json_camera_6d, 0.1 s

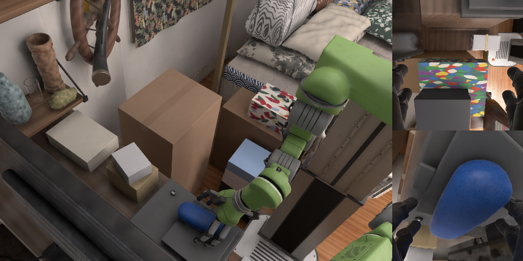R 23 256 911, -60 48 64, -7 77 -63, 107, tips 18 -61 146, 18 63 147, -18 63 147, -18 -63 147. L 145 373 642, -17 57 81, 61 -58 54, 126, tips 18 74 147, 18 -74 147, -18 -74 147, -18 74 147. Camera 953, 9 -63 -77
{"right": {"position": [0.023, 0.256, 0.911], "rotation": [0.797, 0.424, 0.431, -0.067, 0.770, -0.634], "gripper": 0.107, "thumb": [0.018, -0.061, 0.146], "index": [0.018, 0.063, 0.147], "middle": [-0.018, 0.063, 0.147], "ring": [-0.018, -0.063, 0.147]}, "left": {"position": [0.145, 0.373, 0.642], "rotation": [-0.774, -0.583, 0.246, 0.610, -0.583, 0.537], "gripper": 0.126, "thumb": [0.018, 0.074, 0.147], "index": [0.018, -0.074, 0.147], "middle": [-0.018, -0.074, 0.147], "ring": [-0.018, 0.074, 0.147]}}

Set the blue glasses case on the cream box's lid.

{"right": {"position": [0.023, 0.256, 0.911], "rotation": [0.797, 0.424, 0.431, -0.067, 0.770, -0.634], "gripper": 0.100, "thumb": [0.018, -0.058, 0.146], "index": [0.018, 0.058, 0.147], "middle": [-0.018, 0.058, 0.147], "ring": [-0.018, -0.058, 0.147]}, "left": {"position": [0.145, 0.373, 0.641], "rotation": [-0.774, -0.584, 0.245, 0.610, -0.582, 0.538], "gripper": 0.126, "thumb": [0.018, 0.074, 0.147], "index": [0.018, -0.074, 0.147], "middle": [-0.018, -0.074, 0.147], "ring": [-0.018, 0.074, 0.147]}}
